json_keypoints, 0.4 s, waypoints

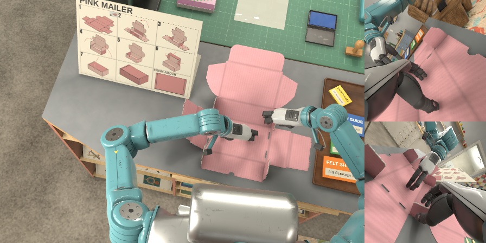R 534 -108 64, 23 13 -97, 1 99 13, 29, tips 15 25 124, 22 69 125, 4 69 125. L 471 4 17, 22 2 -98, -18 98 -2, 72, tips 13 -2 124, 21 -89 125, 4 -89 125. Base. Camera -19 97 1283, 37 8 -93, 22 -97 1
{"right": {"points": [506.8, -123.8, 180.0, 533.9, -132.6, 60.9, 534.2, -83.9, 67.5], "thumb": [15.5, 24.8, 124.1], "index": [21.6, 68.8, 125.4], "middle": [4.3, 69.0, 125.4]}, "left": {"points": [444.3, 2.0, 134.4, 462.2, 49.0, 16.2, 478.9, -41.1, 18.4], "thumb": [12.9, -2.4, 124.0], "index": [20.8, -88.9, 125.0], "middle": [4.4, -89.1, 125.2]}, "base": [0.0, 0.0, 0.000]}

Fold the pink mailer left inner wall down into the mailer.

{"right": {"points": [508.3, -124.4, 195.9, 535.9, -133.4, 76.9, 536.2, -84.2, 83.6], "thumb": [15.4, 24.1, 124.2], "index": [20.8, 69.5, 125.4], "middle": [4.4, 68.9, 125.5]}, "left": {"points": [446.6, 6.2, 118.6, 463.9, 50.5, -0.1, 479.7, -36.1, 2.6], "thumb": [15.4, -7.1, 124.9], "index": [21.5, -88.8, 125.3], "middle": [4.4, -88.5, 125.2]}, "base": [-0.5, 0.4, 0.000]}
